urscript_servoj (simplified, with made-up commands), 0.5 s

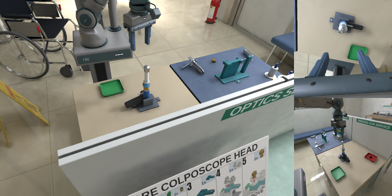R joints -69 39 -78 88 38 85 145, 533 174 299, 0 0 -100, 42 -91 0, 60. Torso joints 485. Base. Camera 1160 16 676, -66 20 -72, 28 96 1
servoj([-1.2021, 0.6816, -1.3687, 1.5283, 0.6686, 1.4774, 2.5270])
rq_move(115)
set_torso([0.485])
set_base([0.000, 0.000, 0.0000])

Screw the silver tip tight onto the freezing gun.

halt
